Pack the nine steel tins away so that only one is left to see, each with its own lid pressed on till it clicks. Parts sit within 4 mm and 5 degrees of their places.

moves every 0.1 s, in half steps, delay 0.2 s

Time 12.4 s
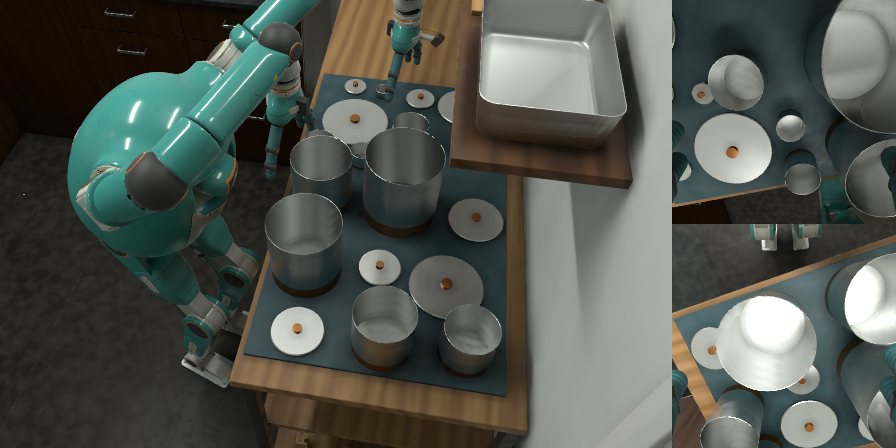C553 R481713453500600500542500591126t500425646i512574647m488574647e435677400 L541725524500600500458500409126t500575645i512426647m488426647e498691581

hold
R500502500 L500502500
R502504500e498494498 L500504500e498492502
Re496484496 Le496482502
Re494476497 L500502500e492470503
Re492472497 Le492464503
R502504498e490468499 Le490460501
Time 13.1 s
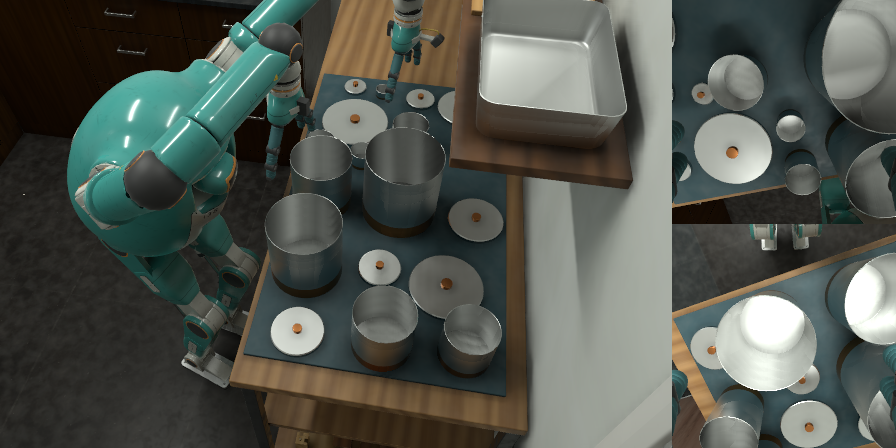C553 R481713454500600500542500591126t500425646i512574647m488574647e435675400 L541725524500600500458500409126t500575645i512426647m488426647e497689581

Re486466502 Le488456499
Re488468503 Le488458497
R500500500e487468505 L500500500e487458495
R500498500e485472508 L500498500e487462495
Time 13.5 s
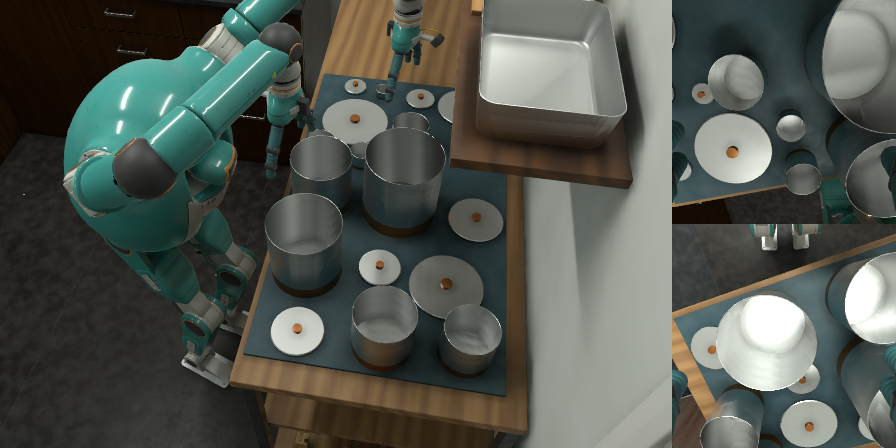C553 R481713453500600500542500591126t500425646i512574647m488574647e432667400 L541725524500600500458500409126t500575645i512426647m488426647e494678582

R500500500e487478507 L500500500e489474495
R500500500e492488505 L500500500e492484497
hold
hold
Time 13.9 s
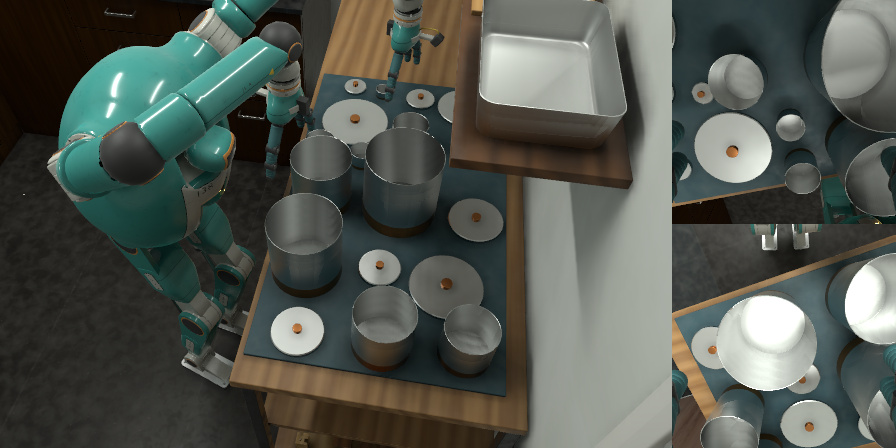C553 R481713453500600500542500591126t500425646i512574647m488574647e429662401 L541725524500600500458500409126t500575645i512426647m488426647e492673581

R500498500
hold
hold
E499501
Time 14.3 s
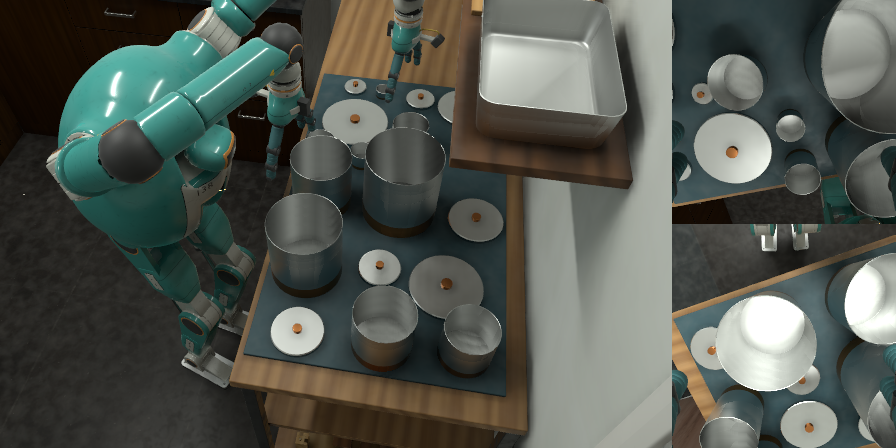C553 R481713453500600500542500591126t500425646i512574647m488574647e429662401 L541725524500600500458500409126t500575645i512426647m488426647e492672581

E488511
E474523
E468528
hold
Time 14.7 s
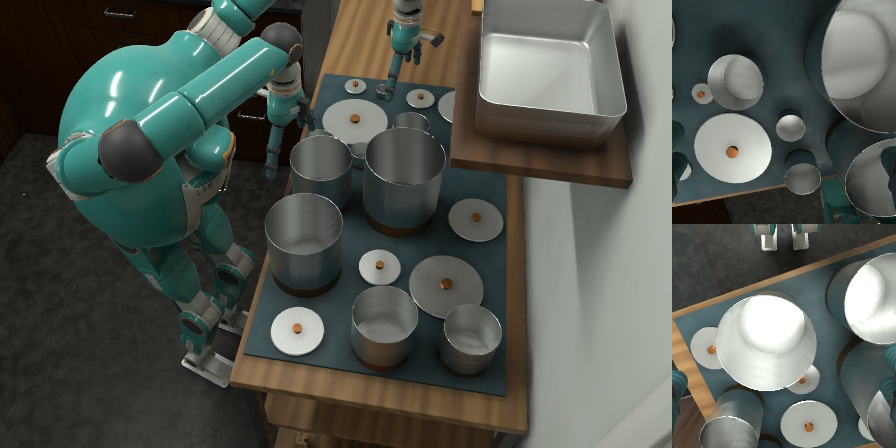C553 R481713453500600500542500591126t500425646i512574647m488574647e429662401 L541725524500600500458500409126t500575645i512426647m488426647e492672581

L500500500
hold
hold
hold
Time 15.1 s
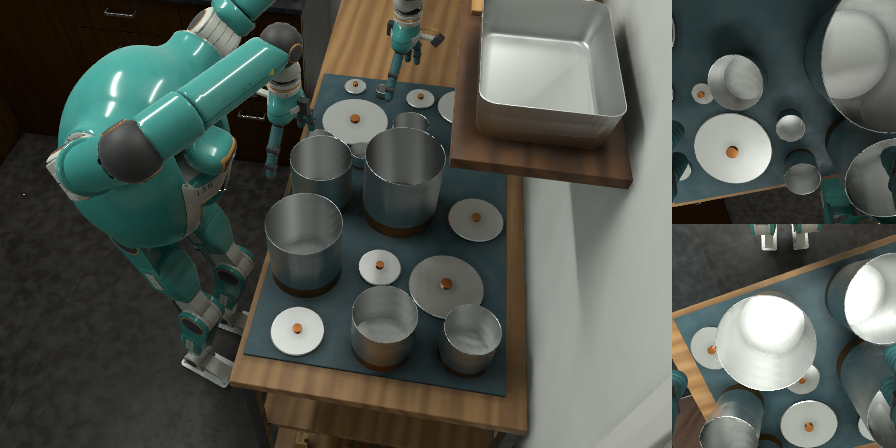C553 R481713453500600500542500591126t500425646i512574647m488574647e429662401 L541725524500600500458500409126t500575645i512426647m488426647e492672581

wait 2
R493500489t500506500i500494500m500494500 L495502497500504500500t500494500i500506500m500506500
R484500475t500512500i500488500m500488500 L488508495500510500500t500488500i500512500m500512500
R473504453 L481522488500516500500t500488500i500512500m500512500
R464508436t500510499i500490499m500490499e454506451 L475536483500520500500t500490500i500511500m500511500
